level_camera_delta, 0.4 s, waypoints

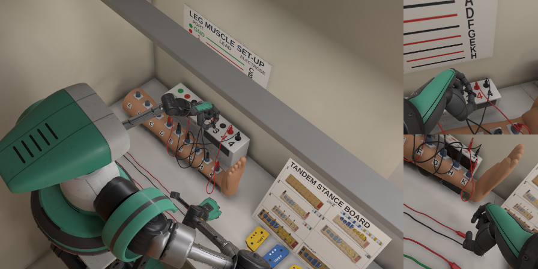R 89 1537 736, -9 99 9, 70 0 72, 12, tips 18 28 107, 17 66 108, 6 43 74, -10 40 66, -21 40 59. L 123 1386 1038, 47 85 -25, -63 13 -76, 1, tips 17 -35 107, 19 -56 109, 6 -45 63, -10 -43 56, -22 -42 51. Base. Camera 2420, 5 81 58, 100 -6 0

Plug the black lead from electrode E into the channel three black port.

R504537488491500490499i500500500m500500500r500500500l500500500 L521512533506472522499t503478486i504521484m500500501r500500500l500500500 B500499500
